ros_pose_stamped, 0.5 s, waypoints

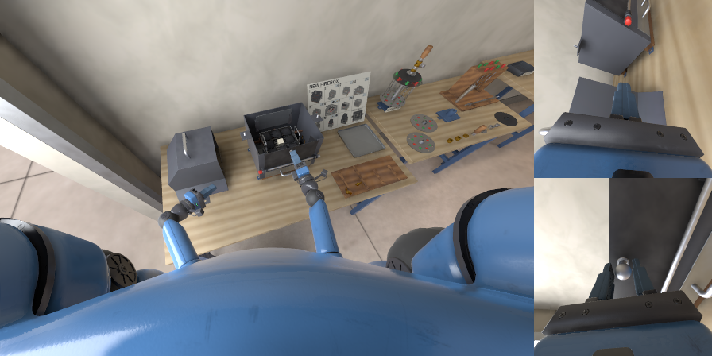R 571 -159 227, 97 26 -1, 6 -26 -96, 34. L 468 228 151, 72 -65 -24, -34 -3 -94, 0. Base. Camera 95 -4 905, 48 -3 -88, -6 -100 0
right_pose: {position: {x: 0.5713, y: -0.1587, z: 0.2271}, orientation: {x: -0.615, y: 0.353, z: -0.501, w: 0.495}}
right_gripper: {position: 0.0342}
left_pose: {position: {x: 0.4682, y: 0.2280, z: 0.1509}, orientation: {x: -0.409, y: 0.673, z: -0.589, w: 0.178}}
left_gripper: {position: 0.0000}
base: {forward: 0.0000, left: 0.0000, turn_left: 0.000}

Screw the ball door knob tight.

right_pose: {position: {x: 0.5711, y: -0.1594, z: 0.2271}, orientation: {x: -0.708, y: -0.029, z: -0.690, w: 0.145}}
base: {forward: 0.0000, left: 0.0001, turn_left: 0.000}
